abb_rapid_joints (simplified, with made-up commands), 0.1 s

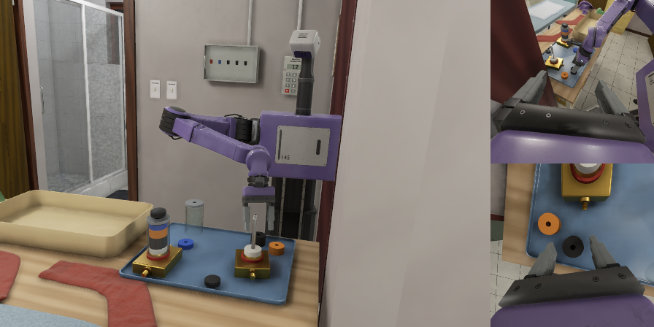R joints 108 53 65 128 -85 -77 -94, 456 -145 69, 33 8 -94, 25 -97 0, 64. L joints 163 82 43 133 -24 -56 158, 392 130 338, 26 -83 -49, -97 -24 -9, 94. Torso joints 785. Base. Camera 1495 -147 521, -97 -5 -24, -6 100 5
T_ROB_R: MoveAbsJ [108.0,52.9,64.5,127.9,-85.2,-76.9,-94.1], v10, fine, tool0;
T_ROB_R: g_MoveTo 64.4;
T_ROB_L: MoveAbsJ [163.1,82.3,42.8,132.7,-23.8,-56.5,157.6], v10, fine, tool0;
T_ROB_L: g_MoveTo 94.0;
Set_torso [785.0];
Set_base [0.0,0.0,0.0];

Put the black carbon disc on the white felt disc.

T_ROB_R: MoveAbsJ [108.1,52.9,64.3,128.1,-85.0,-77.0,-93.9], v30, fine, tool0;
